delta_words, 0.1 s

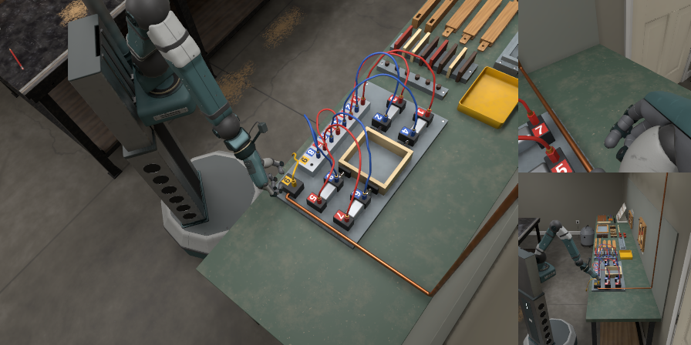R -111 1120 583, 67 74 10, -11 23 -97, 15, tips 17 26 106, 17 68 108, 6 44 74. Base. Camera 2100, -14 87 48, 99 16 0

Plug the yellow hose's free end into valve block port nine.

R left 32 up 15 away 36 tipaway 7 cw 2 tipleft 4 close 1t500500500i500500500m500500500 B500500500
